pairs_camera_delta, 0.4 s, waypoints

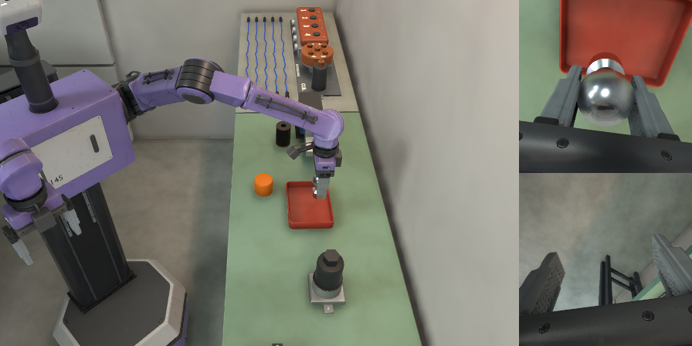R -418 137 930, 1 72 69, 71 -49 51, 94. L 173 31 1306, 1 72 69, 0 -69 72, 49. Base. Camera 1044, -1 -72 -69

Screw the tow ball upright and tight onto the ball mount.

R: position x=-1 y=+0 z=+0 rotation rx=-0.1 ry=+0.1 rz=-0.1 | L: position x=+2 y=-137 z=+95 rotation rx=+0.2 ry=+0.0 rz=+0.0 grip=-10 | base forward=+0 left=+0 turn_left=+0.0
